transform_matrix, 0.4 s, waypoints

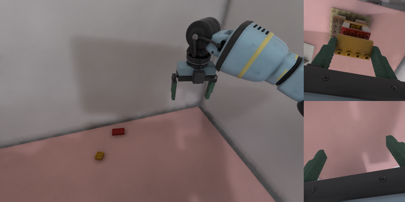R 588 -153 315, 0 0 -100, 0 -100 0, 110. L 355 767 167, 0 -1 -100, 97 24 0, 63. Base. Camera 174 -3 635, 77 -3 -63, -3 -100 0
right matrix: 1.000 0.000 -0.004 0.588 0.000 -1.000 -0.001 -0.153 -0.004 0.001 -1.000 0.315; gripper: 0.110
left matrix: -0.244 0.970 -0.002 0.355 0.970 0.244 -0.007 0.767 -0.006 -0.004 -1.000 0.167; gripper: 0.063
base: 0.000 0.000 0.000

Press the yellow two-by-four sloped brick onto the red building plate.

right matrix: 1.000 0.000 -0.005 0.588 0.000 -1.000 -0.001 -0.153 -0.005 0.001 -1.000 0.315
left matrix: -0.250 0.968 -0.003 0.354 0.968 0.250 -0.003 0.769 -0.002 -0.004 -1.000 0.165; gripper: 0.053
